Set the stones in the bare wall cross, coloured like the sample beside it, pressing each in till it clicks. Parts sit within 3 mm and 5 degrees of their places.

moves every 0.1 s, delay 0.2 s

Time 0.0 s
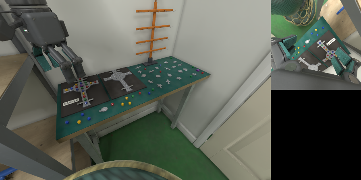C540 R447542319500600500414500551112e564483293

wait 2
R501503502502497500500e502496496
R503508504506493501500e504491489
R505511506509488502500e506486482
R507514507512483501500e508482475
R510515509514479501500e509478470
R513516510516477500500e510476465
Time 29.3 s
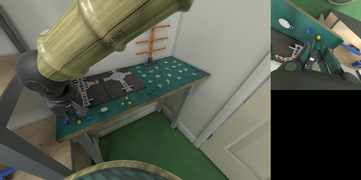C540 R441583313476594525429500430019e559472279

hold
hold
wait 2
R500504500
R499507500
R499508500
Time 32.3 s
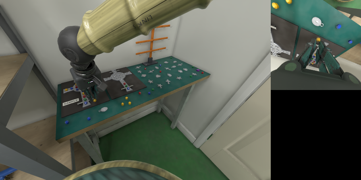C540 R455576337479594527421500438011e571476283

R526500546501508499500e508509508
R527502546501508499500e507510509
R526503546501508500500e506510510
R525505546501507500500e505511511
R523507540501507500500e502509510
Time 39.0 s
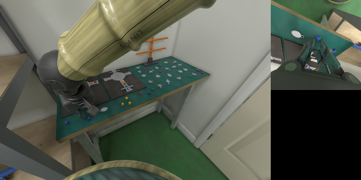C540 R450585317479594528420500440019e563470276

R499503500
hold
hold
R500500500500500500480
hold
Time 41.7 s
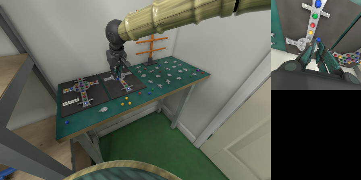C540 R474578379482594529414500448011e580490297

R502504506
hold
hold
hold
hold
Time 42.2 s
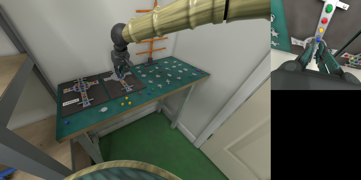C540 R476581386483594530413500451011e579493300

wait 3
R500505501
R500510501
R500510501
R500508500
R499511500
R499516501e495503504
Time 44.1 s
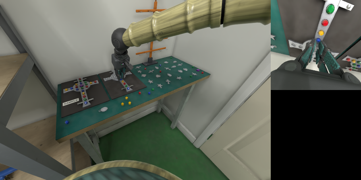C540 R476585386483594530413500451011e579495302

hold
hold
hold
hold
R499494499
R498488496500499500500
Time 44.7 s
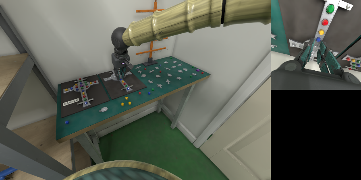C540 R476585387483594530413500451019e579495302

R491484485502496500500e501490491
R483485473503492501500e502487487
R477488462503490502500e504487486
R475492457503488503500e505490487
R473495455504487503500e506492490
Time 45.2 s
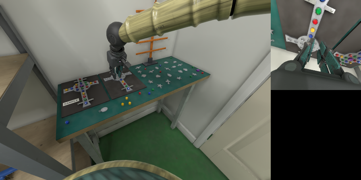C540 R471578378480593531417501444019e580491298

R473496454504486504500e506494492
R473498454503485505500e507497494
R473500454503484505500e506500497
R473501454503484505500
R473502453503484505500
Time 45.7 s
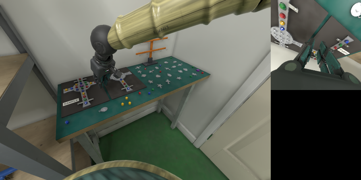C540 R457576353465589531434500425019e582486292

R474504454503484506500e503505504
R474505454503483506500e500505505
R474506454502484506500e498506508
R474508456501485506500e495508510
R477509461501485506500e496511513
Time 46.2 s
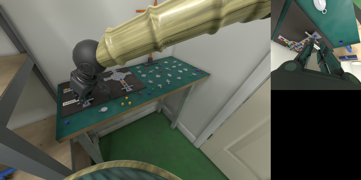C540 R443577328449583524459501409019e583487293

R483510468501486505500
R488508478501488505500
R492507486500490504500
R496504493500494503500
hold
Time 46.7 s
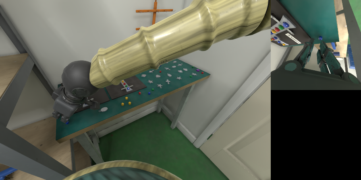C540 R433582311437577512482501402019e581492298

hold
hold
hold
hold
hold
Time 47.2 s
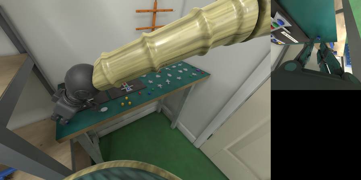C540 R432582310435575510486500401019e582496301

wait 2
R499505500
R497510501
R496511501
R496508501e492499501
R497505500e493498500
R497504500e494499500
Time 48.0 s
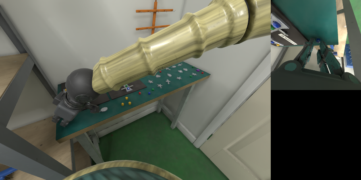C540 R431586310435575510486500401019e580496302

R498503500e496499500
Re497500500
hold
hold
R499499501500500500500e499499500
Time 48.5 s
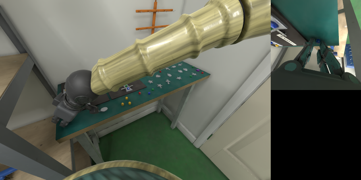C540 R430587310435576509486500401019e578495302

R499497501e501499499
R500496500e501499499
Re501499499
hold
hold
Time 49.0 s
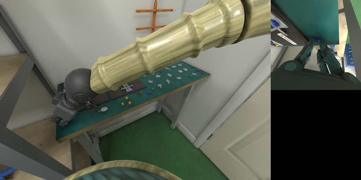C540 R430586310435576509486500401019e579496302

R500500500500500500480
hold
hold
hold
hold
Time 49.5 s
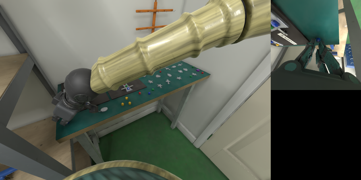C540 R430586310435576509486500401011e579495302

hold
R503494499
R508487501
R513483513500503500500e519504497
R515484528500506500500e519503495
R517486538500508500500e518503495
R521489544500510500500e517501494
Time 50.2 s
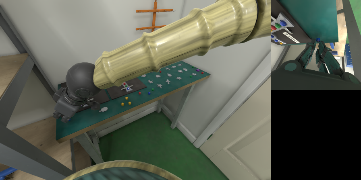C540 R434581312435575511484500401011e584496301

R522492546500512500500e514497492
R522494546500513500500e509494491
R522495546501513500500e505491490
R522496547501514500500e502490490
R522499546500514499500e498490491
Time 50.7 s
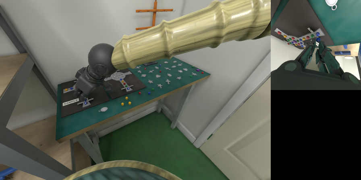C540 R444576335438576522465499406011e593497299

R522500546500514499500e495489491
R522500546501514500500e494490493
R522502546501514500500e492491495
R522504547501514500500e490493498
R521505545501513500500e488494500
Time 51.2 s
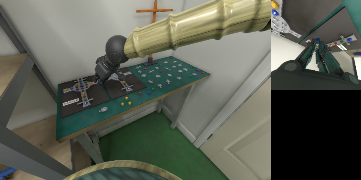C540 R457575361446576537443499418011e593494295

R518507538500512499500
R515508530500512499500
R510507521501511500500
R506505513501509500500
R503503506
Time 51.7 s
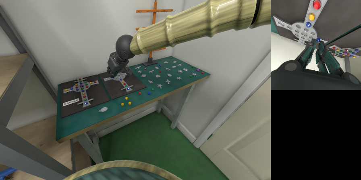C540 R467579383456576548425499433011e588492295

hold
hold
hold
hold
hold
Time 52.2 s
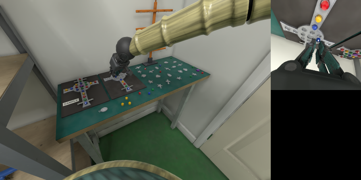C540 R469580387460576552420500440011e584489294

R500500500500501500500
hold
hold
hold
R499505501e496499500
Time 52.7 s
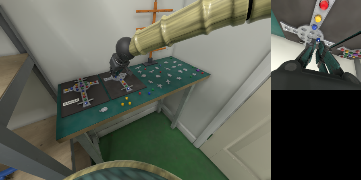C540 R469580387461576552420500440011e583488294

R498509502e493500502
R498510501e494501502
R500508500e496500502
R500511501e495500503
R499515502e493502504
R499516502e493503504
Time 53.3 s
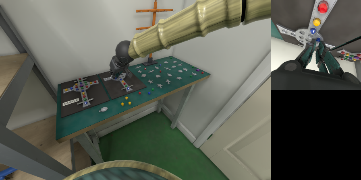C540 R469584387461576552420500440011e581488295

Re494503504
hold
hold
R499507501
R500500500
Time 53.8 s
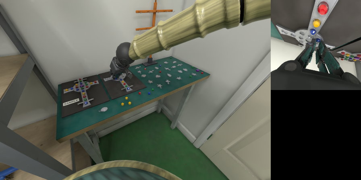C540 R469584387461575553420500440011e580488295

R500499500
R500498500
hold
hold
R500498500500500500510
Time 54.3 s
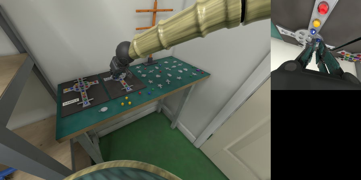C540 R469584387461576552420500440011e581488295

R500498500500500500508
hold
hold
hold
hold
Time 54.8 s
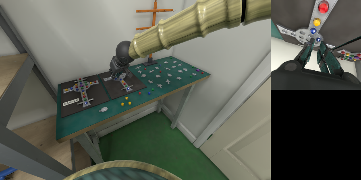C540 R469584387461576552420500440020e581488295

R501494500
R503488499
R513484494499500499500
R523484489497501497500e524498488
R535487485495502497500e530498484
R541492482494502496500e535499482
R545497481494502496500e535501482
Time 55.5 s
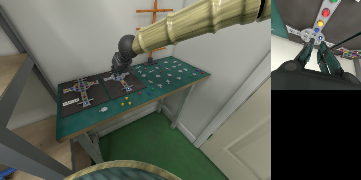C540 R474578385463577551419500441020e588488292

R545500481493503495500e534503481
R545503481493503495500e531504482
R545505481492503495500e530504482
R545507481492503495500e528504483
R543510482492503495500e526505484
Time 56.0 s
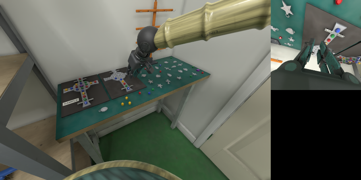C540 R498576375471585544417500445020e606488281

R537512485493503495500e520505488
R529512488493503496500e513504492
R520511492494502496500
R513509495495502497500
R506506498
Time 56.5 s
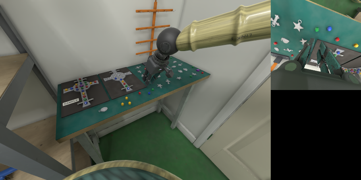C540 R519580366480592534414500449020e619491273

hold
R500500500499500499500
hold
hold
hold
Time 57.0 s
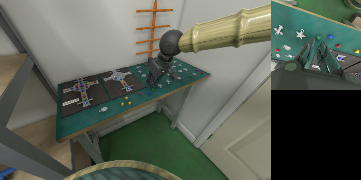C540 R523583365483594530413500451020e620491274

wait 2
R499504500
R499508500
R499509500
R499507501
R499504501
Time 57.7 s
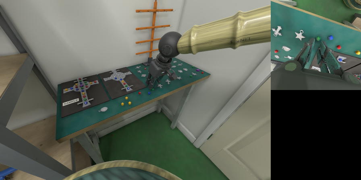C540 R522585365484594529413500451020e619492274

R500502501
R500501500
hold
hold
hold
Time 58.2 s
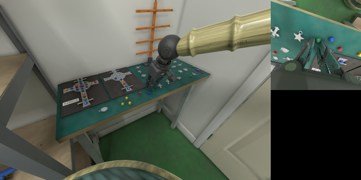C540 R522587365483594529413500451019e619492276

R500499499
hold
hold
hold
R500500500500500500480
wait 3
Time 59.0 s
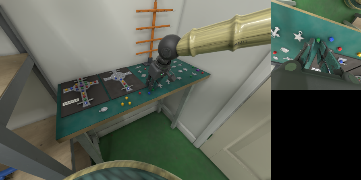C540 R522587365483594529413500451016e619492275

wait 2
R500492499
R497484500500501500500
R485479508501504500500e482488502
R471480517500507500500e466484511
R459484523500510500500e454484519
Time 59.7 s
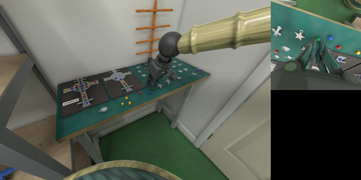C540 R522583365483594530413500451011e619491274

R455489526500511500500e447486522
R453493528501512500500
R453497528501513500500
R454501527501514500500e441495521
R455504526501514500500e441498519
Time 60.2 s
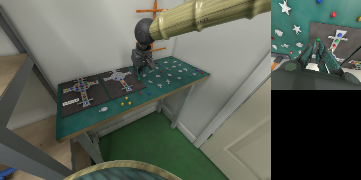C540 R501576377490594532405500468011e594484284

R459507523501513500500e446501517
R468509520501512501500e454503513
R479509514501511501500
R487508508501509500500
R494504504501505500500
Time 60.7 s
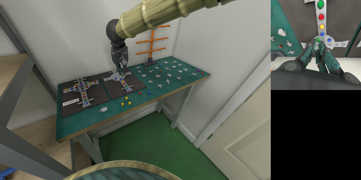C540 R479579390498594533400500493011e565484295

hold
hold
R501500499
hold
hold
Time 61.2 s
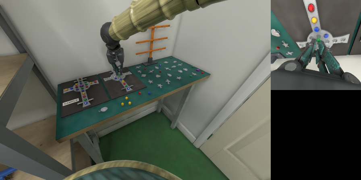C540 R475581393501594534400500501011e558485296

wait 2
R500505500
R500510501
R500510501
R500509500
R500512500
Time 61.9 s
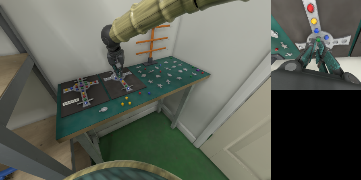C540 R475584393501594534400500501011e558485297

R500516502e502508508
R500517502e502508508
hold
hold
R500506501
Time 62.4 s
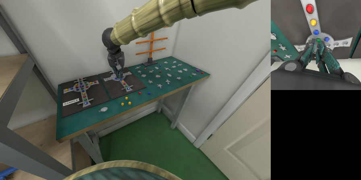C540 R475586393500594533400500501011e559488299

R500499501
R500498501
hold
hold
R500498501500500500510
R500498501500500500508
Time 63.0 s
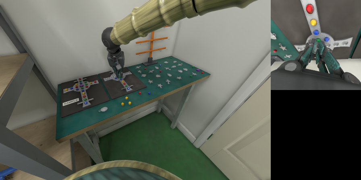C540 R475585393501594534400500501011e560487299

hold
hold
hold
hold
R500493499
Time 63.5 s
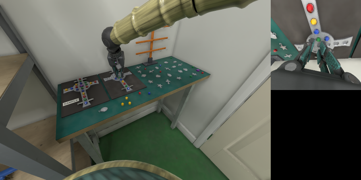C540 R475585393501594534400500501019e560488299

R501487498
R508483490500496500500
R516483481500492500500e527489484
R524486472500488500500e538488480
R527491466500486500500e547491479
R530498464500484500500e552497480
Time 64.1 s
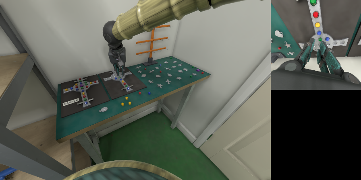C540 R479579388499594534400500495019e566484294

R530502463499483500500e553502481
R530506463499483500500e553506482
R528508465499483500500e550510484
R524511470499484500500e545514489
R518512477499485500500e537516494
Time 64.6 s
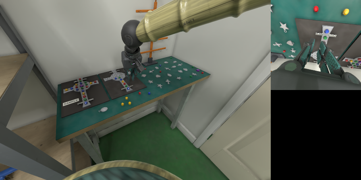C540 R494577369488594533406500466019e593483283

R512512484499486500500
R507510489499488500500
R503505495500493500500
hold
R499500500
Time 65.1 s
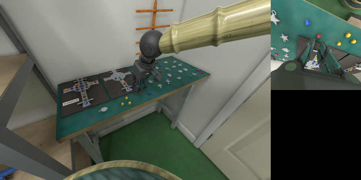C540 R503583358480594528419500442019e612490280

hold
hold
hold
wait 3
R500503500
R500507500
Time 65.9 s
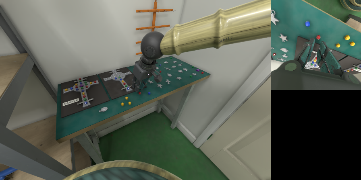C540 R504583357479594528420500441019e612491280

R500508500
R499507500
R499505500
hold
R500501500
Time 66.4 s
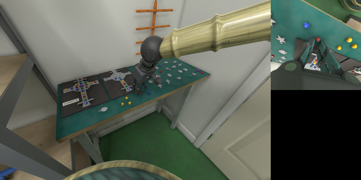C540 R503586357479594528420500441019e612492281

hold
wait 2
R500500500499500499480
hold
R500500500500500500500
hold
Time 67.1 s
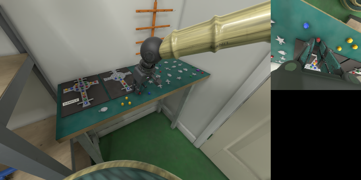C540 R503587357480594527420500441015e612492282

hold
hold
R500492499
R500485500e500494494
R494481509500503500500
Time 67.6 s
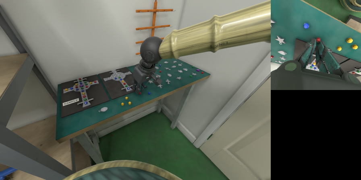C540 R504587357480594527420500441011e612492282

R487481520500506500500
R480484530500509500500
R476487537501511500500e461493517
R474493541501513500500e455493519
R474497541501514500500e454496520
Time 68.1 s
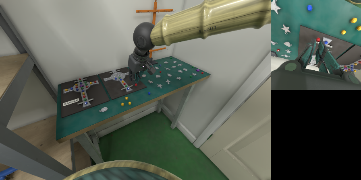C540 R497577367482594529414500449011e605489284

R475501541501514500500e454499521
R476504539501514500500e454502520
R480508533501513500500e459503516
R485509525501513500500
R490508517501511500500
